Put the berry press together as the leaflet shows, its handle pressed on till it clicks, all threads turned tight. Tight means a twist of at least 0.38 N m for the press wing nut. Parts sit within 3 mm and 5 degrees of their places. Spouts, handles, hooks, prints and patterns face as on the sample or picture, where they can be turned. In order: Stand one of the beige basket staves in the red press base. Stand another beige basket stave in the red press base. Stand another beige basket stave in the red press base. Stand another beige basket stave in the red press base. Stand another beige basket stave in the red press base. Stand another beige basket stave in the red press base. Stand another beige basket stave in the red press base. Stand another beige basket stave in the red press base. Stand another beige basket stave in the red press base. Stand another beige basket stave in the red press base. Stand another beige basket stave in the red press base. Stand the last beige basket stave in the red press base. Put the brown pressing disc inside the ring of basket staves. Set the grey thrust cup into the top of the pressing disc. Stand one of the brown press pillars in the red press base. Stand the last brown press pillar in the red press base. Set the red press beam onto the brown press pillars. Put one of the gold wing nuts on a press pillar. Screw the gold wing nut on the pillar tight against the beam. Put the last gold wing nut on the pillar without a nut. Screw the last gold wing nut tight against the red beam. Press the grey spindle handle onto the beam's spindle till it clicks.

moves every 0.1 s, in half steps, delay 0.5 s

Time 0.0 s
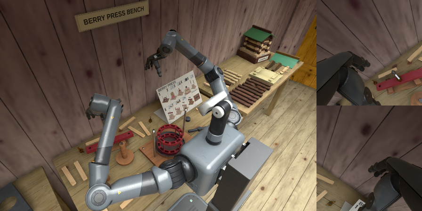C540 R494645504500600500434500575096t517487622i529606624m506607625r482607621e584646492 L426669422500600499566499425096t517513622i529394623m506393625r482393621e445674330

hold
L503494488
L507484469
L510476437
L515470405
L522470384e533516434
L523472376e535528436
L522474374e533532444
L522476374e536530449
L522478372e538528449
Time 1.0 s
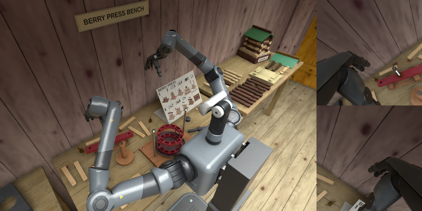C540 R494646504501600500434501575096t517487622i529606624m506607625r482607621e584646492 L428665410500600500566500425096t517513622i529394623m506393625r482393621e449674321

L522478372e542520448
L521482369e560510433
L522486372e574500426
L521492386e577502431
L516500407e565506449
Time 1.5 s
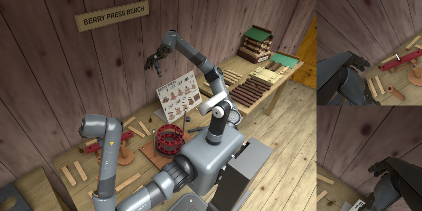C540 R494646504501600500434501575096t517487622i529606624m506607625r482607621e584647492 L434658376500600500566500425096t517513622i529394623m506393625r482393621e458683306

L510510435e553508463
L504518462e543510473
L502516482e528504484
hold
hold
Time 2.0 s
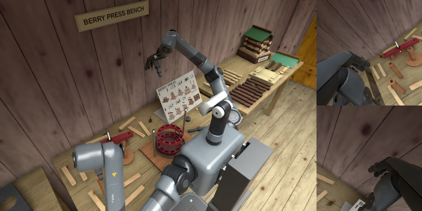C540 R494645503500600500434500575096t517487622i529606624m506607625r482607621e584646492 L439655344500600500566500425096t517513622i529394623m506393625r482393621e476685289

L500500500
Rm500498500
Rm500481499r501490501
Rm500456486r504458495
Ri500499500m500446464r505437468
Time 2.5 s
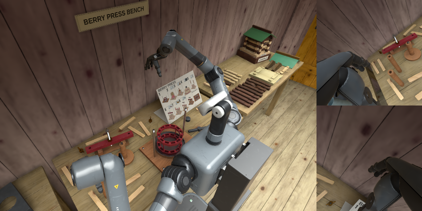C540 R494645504501600500434500575096t517487622i529606624m506607625r482607621e584646492 L440658339500600499566499425096t517513622i529394623m506393625r482393621e482687285

Rm500460458r503450449
Rm500483471r501479455
hold
Rm500499494r500500493
Ri500499501m500500495r500500498
R498488500497504503500t500506502i499489502
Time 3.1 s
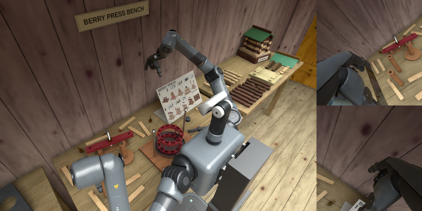C540 R494645504501600500434500575072t517487622i529605624m506548591r487543590e584646492 L440658339500600499566499425096t517513622i529394623m506393625r482393621e482687285

R494470501492512510500t500511502i498484500
R489462502486520517500t500512501i499487498
R485462501481528522500t500511499i499490492
R483464504476534525500t500510494i499489486
R482468508471538528500t500512486i499489487
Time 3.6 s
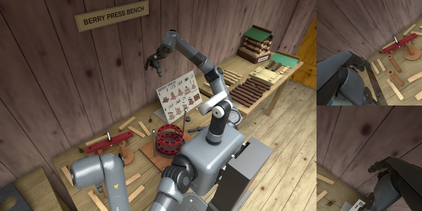C540 R493645504500600499434500576068t517488622i529601625m506544575r487540567e584646492 L440658339500600499566499425096t517513622i529394623m506393625r482393621e482687285

R483470513468542532500t500511486i499491493
R486470515466544533500t500510490i500497498
R489472520466544533500t500503496i500498500
R491476523464544531500t500503499
R494478527463544529500i500498499
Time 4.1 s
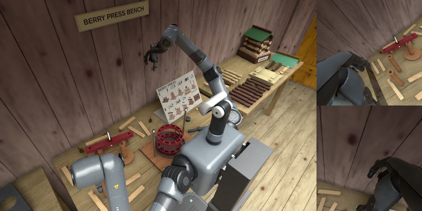C540 R488634504476596483457505590035t517509618i527577611m506544575r487540567e580643491 L440658339500600499566499425096t517513622i529394623m506393625r482393621e482687285

R497482530463544529500t500504499i500496498m500500498r500500498
R501484533463546529500t500501499i500499499m500500499r500500499
R504486536463546529500t500501500i500501501m500500501
R508488537463544529500i500502501m500500501r500500501
R512492539461544528500
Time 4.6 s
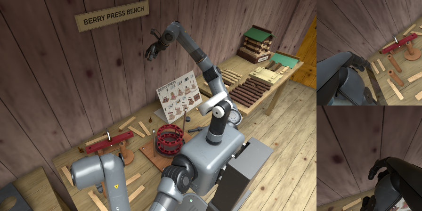C540 R484626509440575472492529595024t517518608i526573609m506544575r487540567e580644491 L440658339500600499566499425096t517513622i529394623m506393625r482393621e482687285

R515496542459544526500
R517500545459544526500
R521504546460544524500
R525506546460544524500
R526510547460546524500
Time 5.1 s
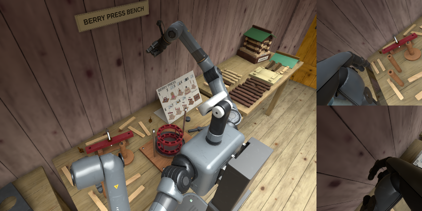C540 R484622519413546482517562576021t517520608i526573609m506544575r487540567e583647493 L440658339500600499566499425096t517513622i529394623m506393625r482393621e482687285

R529514545460546524500
R535518547458544523500
R537522547458544523500e521526509
R539526547458544521500e517528508
R541530546458544521500e523526507
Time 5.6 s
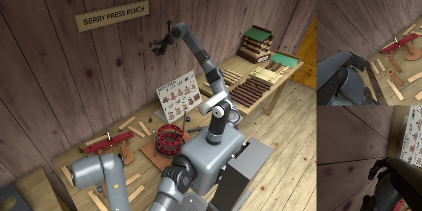C540 R490622533403522508523590537022t517520608i526573609m506544575r487540567e587651495 L440658339500600499566499425096t517513622i529394623m506393625r482393621e482687285

R543534544458544521500
R548536543458544521500
R550540542458544521500
R551544540458546521500
R551548538458546521500
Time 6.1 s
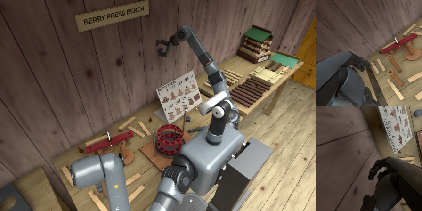C540 R500628547410511542509599492022t517520608i526573609m506544575r487540567e593658497 L440658339500600499566499425096t517513622i529394623m506393625r482393621e482687285

R554550534458544521500
R556552533458544521500
R559554529459546520500
R559558528459546520500
R560560526458546521500
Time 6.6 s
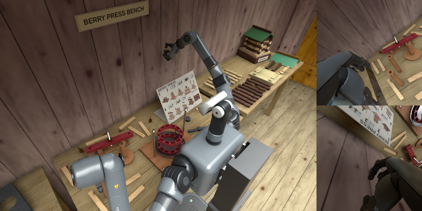C540 R514640559432518571477587457022t517520608i526573609m506544575r487540567e602665498 L440658339500600499566499425096t517513622i529394623m506393625r482393621e482687285

R561562522460546522500
R561564520461546520500
R562566516461546520500
R562566514460546522500
R565566510460546522500
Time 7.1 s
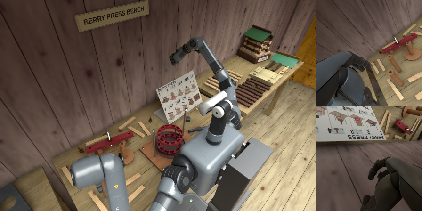C540 R531656567461538584440559445022t517520608i526573609m506544575r487540567e613672497 L440658339501600499566499425096t517513622i529394623m506393625r482393621e482687285

R566568508461548520500
R564570506461548520500
R565570502463548520500e544518475 Le500498500
R566570500463548520500
R566570498463548520500
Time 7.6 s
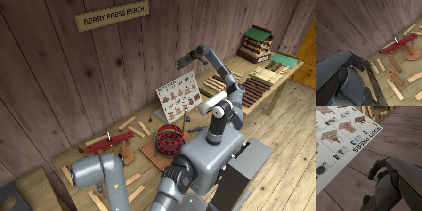C540 R549675571486564576411525463022t517520608i526573609m506544575r487540567e627677492 L440658339501600499566499425096t517513622i529394623m506393625r482393621e482687285

R566570496465550521500
R567572492465550521500
R570574491465550519500
R570574491467552519500
R570574489467552519500
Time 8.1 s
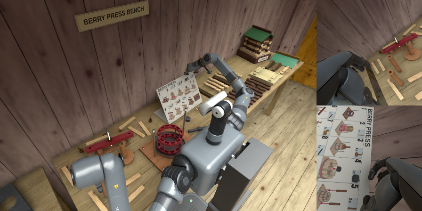C540 R567695571501586550400500503022t517520608i526573609m506544575r487540567e639681485 L440658339501600499566499425096t517513622i529394623m506393625r482393621e482686285

R571576485467552519500
R571576483469552520500
R571576483471554518500e528528465
R567574482472552516500e527524463
R561568483476546517500
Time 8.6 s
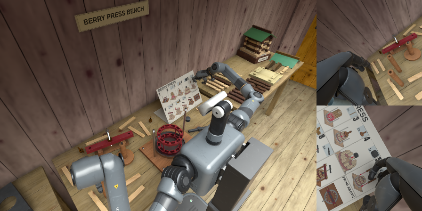C540 R585715568500598519414490551022t517520608i526573609m506544575r487540567e651684475 L440658339501600499566499425096t517513622i529394623m506393625r482393621e482686285

R555564483479540514500
R548558486483534511500
R536550487488526508500
R525540491491516504500
R513526495495508503500
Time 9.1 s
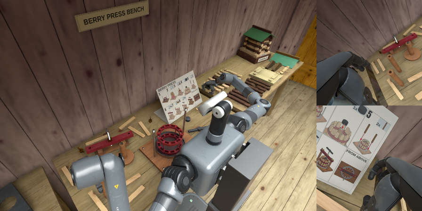C540 R603735562485599494449497586022t517520608i526573609m506544575r487540567e659690465 L440658339500600499566499425096t517513622i529394623m506393625r482393621e482687285

hold
R498502500
hold
hold
R496512499
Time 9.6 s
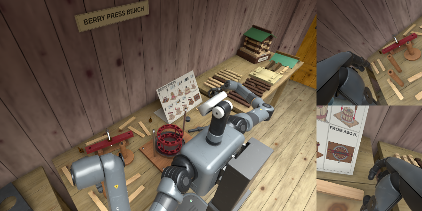C540 R612747559476596488469505595022t517520608i526573609m506544575r487540567e661693460 L440658339500600499566499425096t517513622i529394623m506393625r482393621e482687285

R489536495
R487546495498500500500
R491542496
R496534499
R498532498
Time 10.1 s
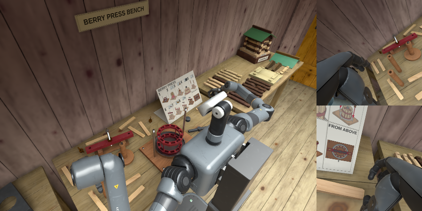C540 R611749559476596488469504595022t517520608i526573609m506544575r487540567e661694460 L440658339500600499566499425096t517513622i529394623m506393625r482393621e482687285

R500522500
hold
R500500500
Rt500501500
Rt500505500i500495500
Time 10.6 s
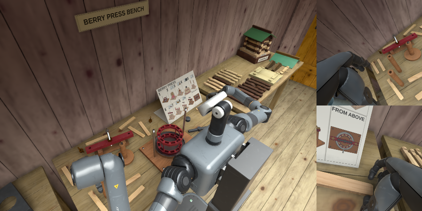C540 R609759559476596487469505595022t517520608i526573609m506544575r487540567e659698461 L440658339500600499566499425096t517513622i529394623m506393625r482393621e482687285

hold
Ri500495500
Rt500502500i500495500
Ri500495500
Rt500502500i500495500
Rt500499500i500499500
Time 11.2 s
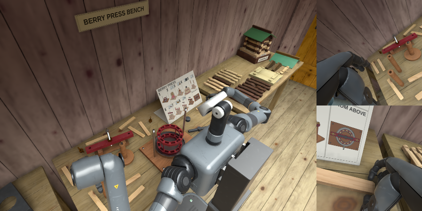C540 R609761558476596487469505595016t517524608i526569609m506544575r487540567e659699461 L440658339500600499566499425096t517513622i529394623m506393625r482393621e482687285

Rt501505498i500495497m500500498r500500498
Rt501511495i499490494m500500497r500500497
Rt502515494i499487493m500500497r500500497
Rt501513495m500500497r500500497
Rt502515495i499485493m500500497r500500497
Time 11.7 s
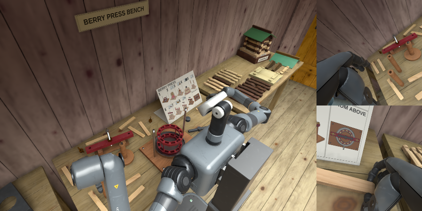C540 R609760558476596487469505595012t517525608i525564609m506544575r487540567e659699461 L440658339500600499566499425096t517513622i529394623m506393625r482393621e482687285

Rm500500497r500500497
Ri499485492m500500497r500500497
hold
R500494500t502515494m500500497r500501497e498498500 L500496500e502496498
R500482500e498484500 L500482500e502484498
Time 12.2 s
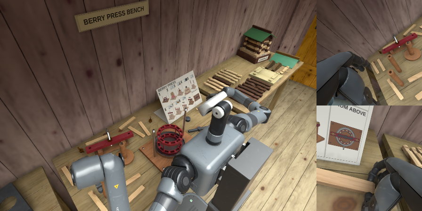C540 R609760558476596487469505595010t517527607i525563609m506544570r487540562e659699461 L440658339500600499566499425096t517513622i529394623m506393625r482393621e482687285

R500466500m500500497e500466500 L500466500e502468498
R500454500m500501498r500501499e502456500 L500454498e498456500
R500450500e502456500 L500452498e496456501
R500454500e500458500 L500456500e498458502
R500458500e500458500 L500458502e500458500
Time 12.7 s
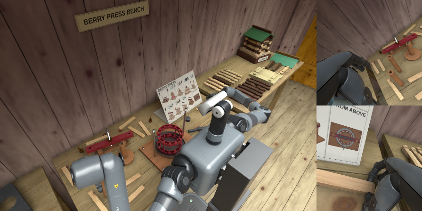C540 R609759559476596487469505595010t516527608i525563609m506544566r487541558e659697461 L440656339500600499566499425096t517513622i529394623m506393625r482393621e482685285

R500460500e500460500 L500458502e500460500
R500462500e500462500 L500460500e500462500
R500470500e498466500 L500470498e504470499
R500484500e498478500 L500486498e507482497
Re498492500 L500496500
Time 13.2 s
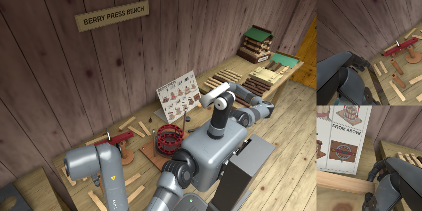C540 R609746559477596487469505595010t516527608i525563609m506545564r487542557e659686461 L440644339500600499566499425096t517513622i529394623m506393625r482393621e481673285

hold
hold
hold
R497476497503488495500
R493450496506476491500
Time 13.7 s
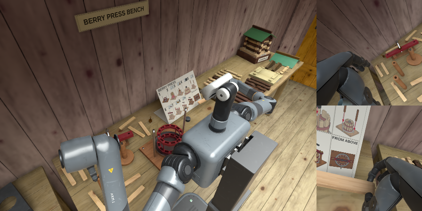C540 R609740559476596487469505595010t516527608i525563609m506545564r487542557e659679461 L440637339500600499566499425096t517513622i529394623m506393625r482393621e482666285

R483432494511468488500
R470424487513460487500
R454416477516452485500
R441414469518446484500t504515494r500501500
R431418460520444486500e502484502
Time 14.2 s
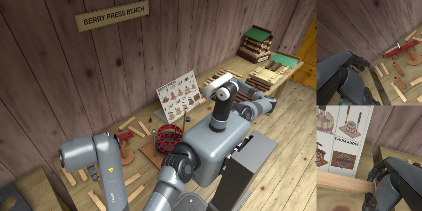C540 R608735558481597488461504592010t516527608i525563609m506545564r487542557e659676461 L440637339500600499566499425096t517513622i529394623m506393625r482393621e482666285

R424424453523442489500
R422432446525442491500 L500500500
R421438441524442495500
R421444440525444497500
R422448436525444499500
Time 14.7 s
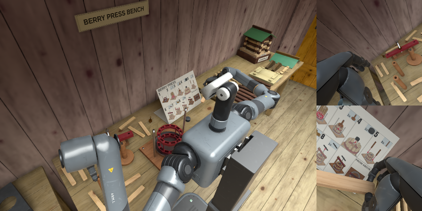C540 R596713551498600500424498565010t517527608i525563609m506545564r486543557e660669462 L440637339500600499566499425096t517513622i529394623m506393625r482393621e482666285

R421452431524442503500
R421456429525442508500
R424460426525442510500
R427464424522442511500
R429466423521442515500
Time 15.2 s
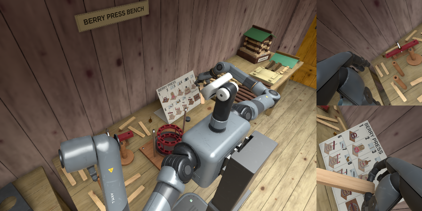C540 R575697536497597524401493515010t517527608i525563609m506545564r486543557e660669463 L440637339500600499566499425096t517513622i529394623m506393625r482393621e482666285

R429468423519442516500
R429470421518442518500
R432472419516442522500
R435474416513442523500e459538530
R437476416511442525500e452540532
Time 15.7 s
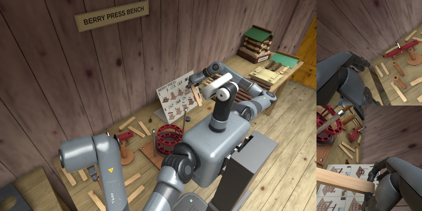C540 R554686516470588538410487459010t517527608i525563609m506545564r486543557e657674466 L440637339500600499566499425096t517513622i529394623m506393625r482393621e482666285

R439478415509442525500e445538535
R439480415505442526500e437538535
R439482413502442527500e427542535
R442484411500442527500e417544533
R445488408498442526500e408546529
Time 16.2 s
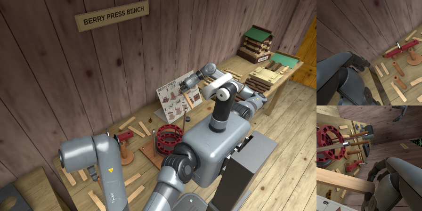C540 R535677493436573524448482416010t517527608i525563609m506545564r486543557e647682473 L440637339500600499566499425096t517513622i529394623m506393625r482393621e482666285

R447490408494444525500
R450492409492446525500
R455496414491450523500
R462500424490454518500
R468506431490460516500
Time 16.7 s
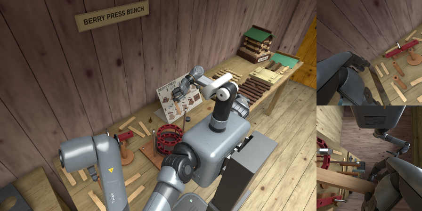C540 R518672467417554484505478403010t517527608i525563609m506545564r486543557e626693483 L440637339500600499566499425096t517513622i529394623m506393625r482393621e482666285

R472514430491470512500
R476526433494480507500
R486546452497488503500
R495560476e504530474
R499556494
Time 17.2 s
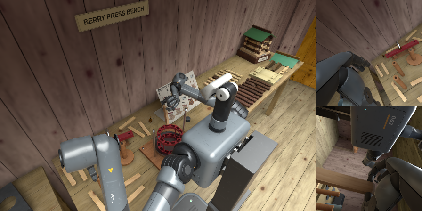C540 R507671444425534443552476418010t517527608i525563609m506545564r486543557e601702484 L440637339500600499566499425096t517513622i529394623m506393625r482393621e482666285

R502540500
R502522502
R500508500
hold
hold
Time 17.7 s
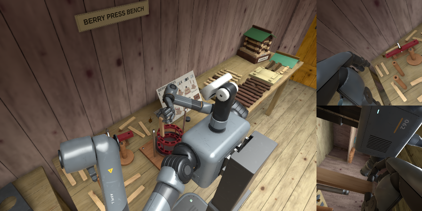C540 R504682433431530434561475425010t517527608i525563609m506545564r486543557e597709479 L440637339500600499566499425096t517513622i529394623m506393625r482393621e482666285

hold
R500502502
R498508502
R496510499
R496510499
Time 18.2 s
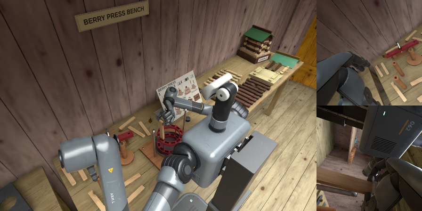C540 R504685433431530435561476424010t517527608i525563609m506545564r486543557e598709478 L440637339500600499566499425096t517513622i529394623m506393625r482393621e482666285

R498510500
R500510500
R502510500
R500498500
hold
hold
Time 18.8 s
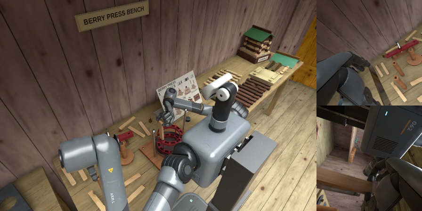C540 R503688433431530435561476424010t517527608i525563609m506545564r486543557e598710477 L440637339500600499566499425096t517513622i529394623m506393625r482393621e482666285

hold
hold
hold
R502492502
R502488502
